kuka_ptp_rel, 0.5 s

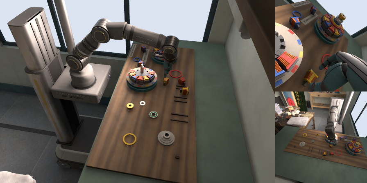R joints 11 34 9 67 18 77 -88, 540 9 80, -5 -25 -97, 17 95 -26, 25, tips 13 13 105, 13 66 106, 6 37 62. Torso joints 447. Base. Camera 545 -849 765, -13 71 -69, 98 18 0

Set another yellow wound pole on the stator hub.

PTP_REL {A1 0.29, A2 1.55, A3 0.11, A4 3.25, A5 0.13, A6 -4.45, A7 -1.75}
GRIP(17.7)
SET_thumb({thumb_x -0.1, thumb_y 5.2, thumb_z 0.0})
SET_index({index_x 0.0, index_y -5.8, index_z 0.0})
